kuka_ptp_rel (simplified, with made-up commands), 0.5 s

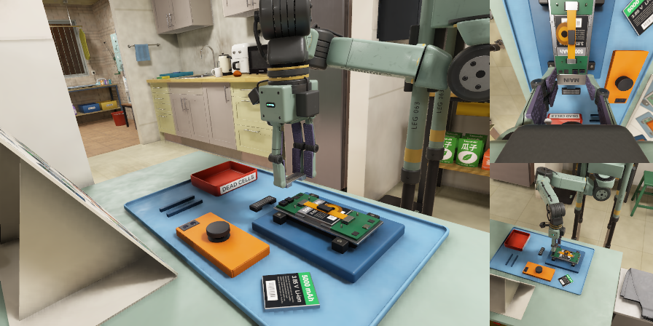R joints 80 101 -78 110 104 -97 -53, 644 -179 98, 0 0 -100, 100 -8 0, 50. Torso joints 599. Base. Camera 1028 107 290, -65 -68 -34, -70 71 -9

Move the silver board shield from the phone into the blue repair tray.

PTP_REL {A1 6.79, A2 -3.71, A3 -3.89, A4 -8.18, A5 -5.70, A6 0.98, A7 -16.05}
GRIP(40.5)
SET_torso({t1 0.8})
